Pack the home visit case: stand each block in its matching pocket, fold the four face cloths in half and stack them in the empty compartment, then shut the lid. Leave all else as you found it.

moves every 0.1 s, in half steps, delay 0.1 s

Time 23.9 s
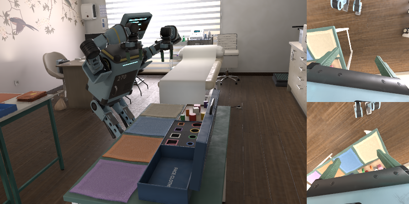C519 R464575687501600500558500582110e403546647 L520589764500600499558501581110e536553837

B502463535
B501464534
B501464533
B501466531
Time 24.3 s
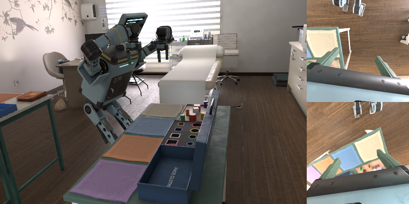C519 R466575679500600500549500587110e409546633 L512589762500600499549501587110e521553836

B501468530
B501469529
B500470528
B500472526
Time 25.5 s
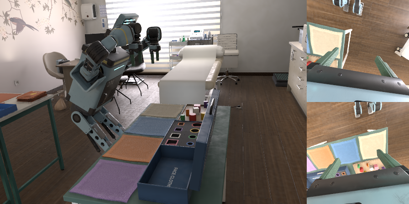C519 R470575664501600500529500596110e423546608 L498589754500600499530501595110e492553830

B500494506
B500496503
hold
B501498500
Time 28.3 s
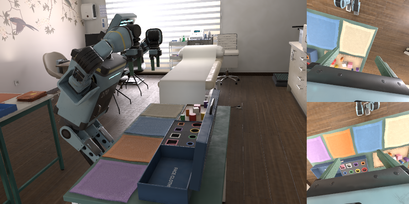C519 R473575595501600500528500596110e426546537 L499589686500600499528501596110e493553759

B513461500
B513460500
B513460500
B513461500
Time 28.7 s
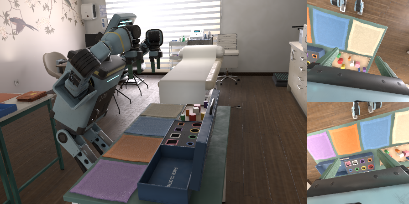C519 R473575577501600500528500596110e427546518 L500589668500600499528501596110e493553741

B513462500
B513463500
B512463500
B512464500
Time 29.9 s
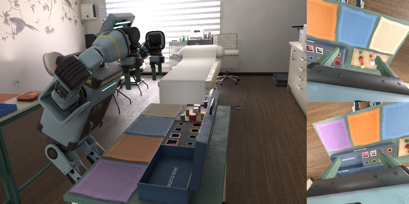C519 R475575529501600500528500596110e428546471 L501589620500600499529501596110e495553694

B507478500
B506480500
B506482500
B505484500
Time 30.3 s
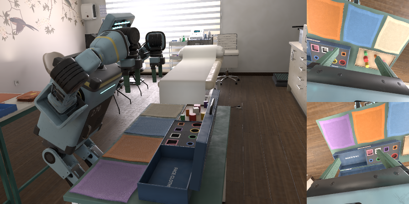C519 R475575519501600500528500596110e428546462 L502589610500600499529501596110e495553684

B505487500
B504489500
B503491500
B502494500
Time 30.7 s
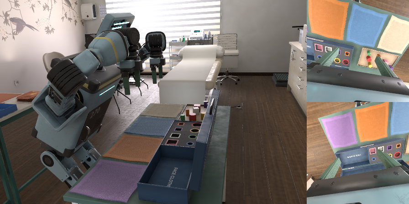C519 R475575513501600500528500596110e429546456 L502589604500600499529501596110e496553679

B501496500
hold
hold
hold
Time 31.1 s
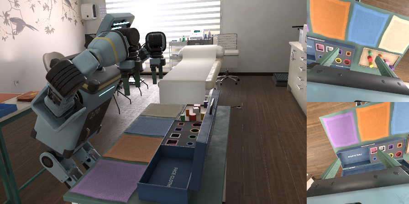C519 R475575511501600500528500596110e429546455 L502589602500600499529501596110e496553678

hold
hold
L506506502
L514516507500498500494
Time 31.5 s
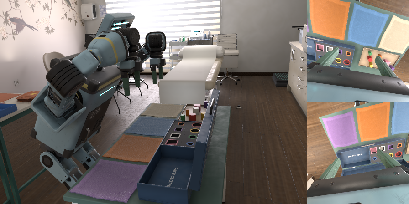C519 R475575511501600500528500596110e429546455 L502589602500600499529501596110e496553678

L529528514500494500500
L541540521500492500491
L550550526500492500500
L556556528500492500494
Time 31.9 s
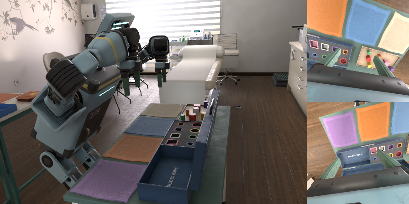C519 R475575511501600500528500596110e429546455 L511598607500600499524501597099e496560682

L560558529500490500500e499532521
L559558531500490500494e498528518
L559558531500490500500e499528515
L560558529501490498494
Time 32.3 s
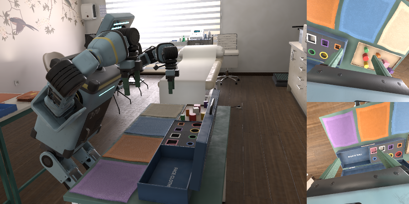C519 R475575511501600500528500596110e429546455 L524611614499600499516501599087e496567685

L560558529501490498500
L558558529500490500494
L560558529500490500500
L558558529501490498496
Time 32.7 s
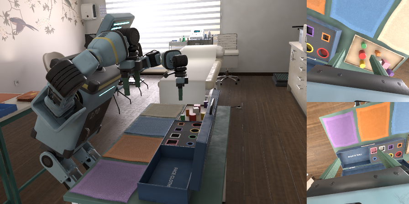C519 R475575511501600500528500596110e429546455 L537624620499600500508500600075e497573686

L554558527501492498500
L548556525500494500500
L540556520500496500500e506518496
L529554514e503514497
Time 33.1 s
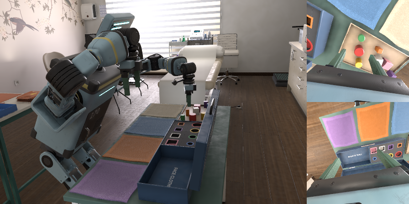C519 R475575511501600500528500596110e429546455 L548637626499600500503500600071e499579686

L522546510501498498500e503514497
L516538508e503514497
L511528506e503510497
L506518502
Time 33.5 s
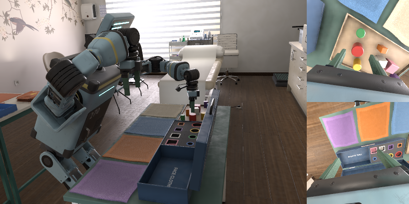C519 R475575511501600500528500596110e429546455 L552646628500600500503500600071e500581684

L502508501
hold
hold
L502504501
L502508501
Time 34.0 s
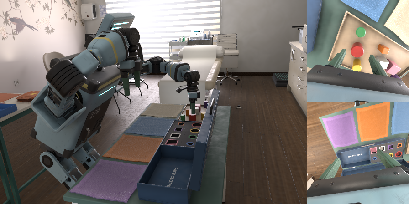C519 R475575511501600500528500596110e429546455 L552647628500600500503500600071e500582684

L501516498
L501522498498500499500
L501528498
L501530498
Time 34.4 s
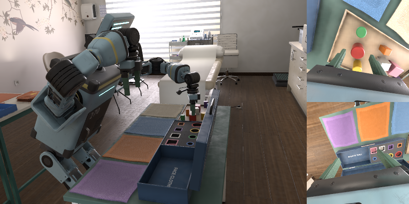C519 R475575511501600500528500596110e429546455 L552651628500600500503500600071e500584684

L501528498
L500524500
L500518500
L500510500
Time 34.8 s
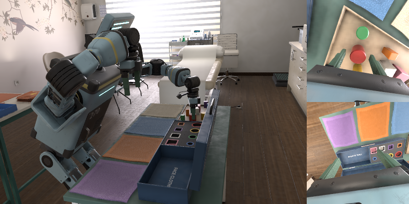C519 R475575511501600500528500596110e429546455 L553657628500600500503500600071e501586683

hold
L500502500
L500502500500500500495
hold
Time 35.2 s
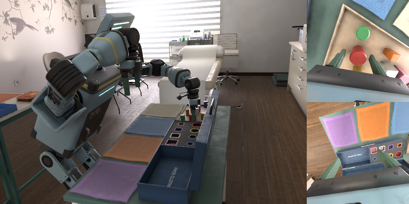C519 R475575511501600500528500596110e429546455 L553658628500600500503500600069e501587683

L500500500500500500495
hold
L500498500500500500495
hold
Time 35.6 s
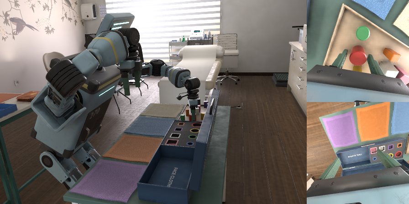C519 R475575511501600500528500596110e429546455 L553658628500600500503500600056e501586683

L500500500500500500495
hold
L500500500500500500495
hold
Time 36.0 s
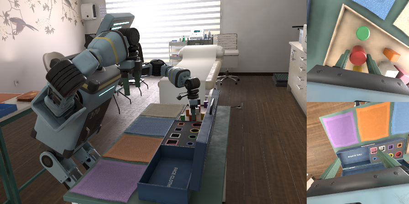C519 R475575511501600500528500596110e429546455 L553658628500600500503500600046e501586683

L500500500500500500495
hold
L500500500500500500495
hold
L500500500500500500495
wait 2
L500494500500500500504
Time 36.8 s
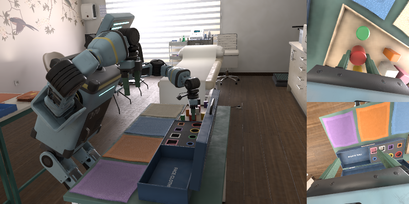C519 R475575511501600500528500596110e429546455 L553658628500600500503500600043e501586683

L500486500
L500470500
L499458497
L499450491
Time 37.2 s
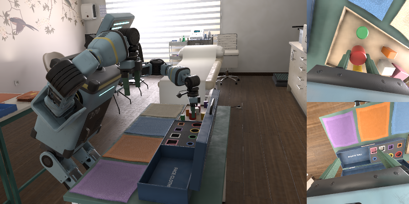C519 R475575511501600500528500596110e429546455 L552652628500600499503501600043e500584684

L500448481500502500500
L500448464e512474477
L500454451502504501500e516472467
L500460439502506501500
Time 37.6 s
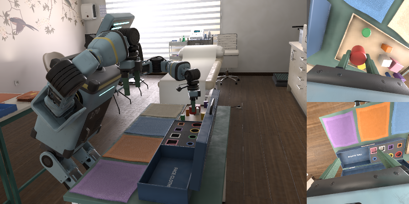C519 R475575511501600500528500596110e429546455 L552641620500600500505500600043e502579680

L499468430500508500500
L498480427500510500500
L498488425500512500500
L499496423500514500500
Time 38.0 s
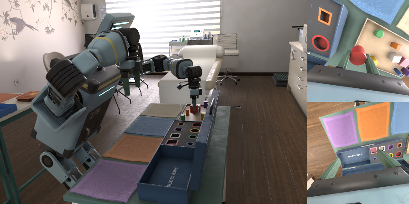C519 R475575511501600500528500596110e429546455 L552636606500600500511500599043e506577671

L499500419500514500500
L499500419500514500500e515492433
L499500423498514499500
L499502430498512499500
